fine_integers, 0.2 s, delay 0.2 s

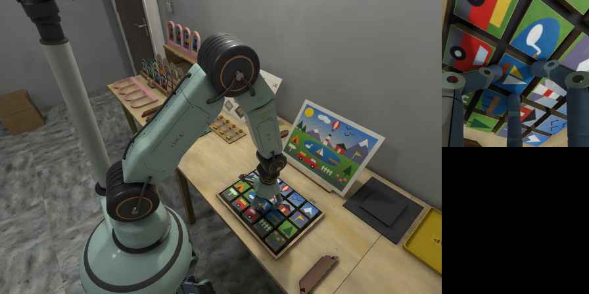R 377 -75 40, 0 0 -100, 100 9 0, 44, tips 0 -27 146, 28 14 146, -28 14 147. Base. Camera 0 -418 805, 36 63 -69, 85 -53 -4
37723,-7457,3955,21109,23193,16,4363,0,-2692,14558,2816,1404,14650,-2779,1388,14663,0,0,0

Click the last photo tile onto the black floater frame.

37682,-7457,2546,21101,23185,27,2871,0,-2130,14384,1581,875,14268,-1535,866,14284,0,-5,-1
